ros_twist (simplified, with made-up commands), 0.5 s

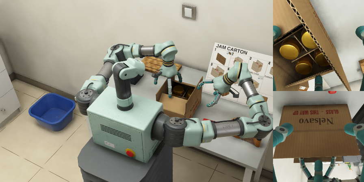R 466 -214 183, -3 58 -82, -86 40 32, 100, tips 0 -58 147, 50 29 146, -50 29 147. L 468 9 165, 0 0 -100, -1 100 0, 140, tips 0 78 147, 68 -39 146, -68 -39 146. Base. Camera -826 -604 1380, 64 41 -65, 48 -87 -7

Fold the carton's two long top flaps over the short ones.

right_twist: {linear: {x: -0.002, y: 0.058, z: -0.049}, angular: {x: 0.00, y: 0.00, z: 0.00}}
right_gripper: {position: 0.100}
right_thumb: {thumb_x: 0.000, thumb_y: 0.000, thumb_z: 0.000}
right_index: {index_x: 0.000, index_y: 0.000, index_z: 0.000}
right_middle: {middle_x: 0.000, middle_y: 0.000, middle_z: 0.000}
left_twist: {linear: {x: -0.001, y: -0.003, z: -0.064}, angular: {x: 0.00, y: 0.00, z: 0.00}}
left_gripper: {position: 0.115}
left_thumb: {thumb_x: 0.000, thumb_y: -0.025, thumb_z: 0.000}
left_index: {index_x: -0.023, index_y: 0.012, index_z: 0.000}
left_middle: {middle_x: 0.023, middle_y: 0.011, middle_z: 0.002}
cmd_vel: {linear: {x: 0.000, y: 0.000}, angular: {z: 0.000}}
